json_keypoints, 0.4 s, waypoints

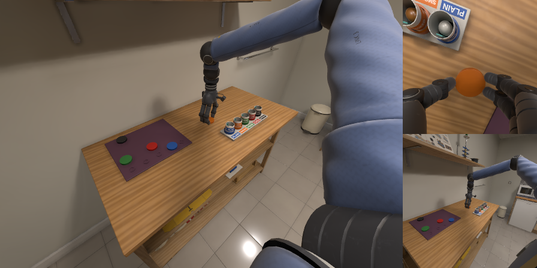R 803 -393 114, -1 1 -100, -54 84 1, 52, tips 0 -38 176, 15 36 177, -15 36 178. Base. Head -24 40. Camera 134 -42 626, 70 -31 -64, -41 -91 0
{"arm": {"points": [804.8, -394.3, 234.0, 823.0, -423.3, 113.5, 783.8, -362.9, 114.6], "thumb": [0.0, -38.2, 176.2], "index": [15.2, 36.2, 177.5], "middle": [-15.2, 36.3, 177.8]}, "base": [0.0, 0.0, 0.000], "head": [-0.422, 0.695]}

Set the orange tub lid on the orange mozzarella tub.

{"arm": {"points": [787.1, -472.9, 245.3, 811.7, -483.4, 124.9, 758.2, -463.3, 125.8], "thumb": [0.0, -35.8, 176.5], "index": [15.2, 35.0, 177.9], "middle": [-15.2, 33.6, 177.3]}}
